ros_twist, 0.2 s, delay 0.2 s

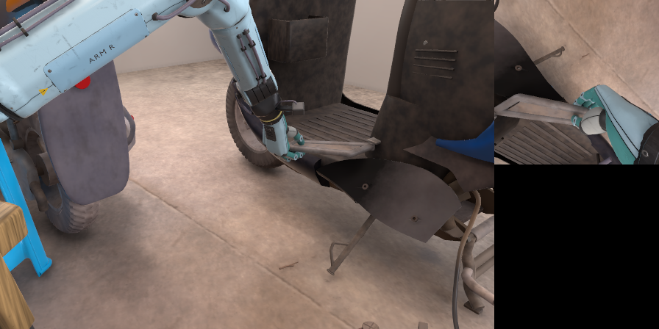R 952 -527 334, 75 -55 -36, -29 22 -93, 6, tips 12 45 122, 22 66 125, 4 65 125, -13 70 121, -27 62 109. Camera -88 -545 744, 90 14 -41, 15 -99 -1

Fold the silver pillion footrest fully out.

twist: {linear: {x: -0.147, y: -0.056, z: 0.001}, angular: {x: 0.00, y: 0.00, z: 0.00}}
gripper: {position: 0.000}
thumb: {thumb_x: 0.005, thumb_y: 0.001, thumb_z: -0.001}
index: {index_x: -0.001, index_y: -0.007, index_z: -0.001}
middle: {middle_x: 0.000, middle_y: 0.000, middle_z: 0.000}
ring: {ring_x: 0.000, ring_y: 0.000, ring_z: 0.000}
little: {little_x: 0.000, little_y: 0.000, little_z: 0.000}
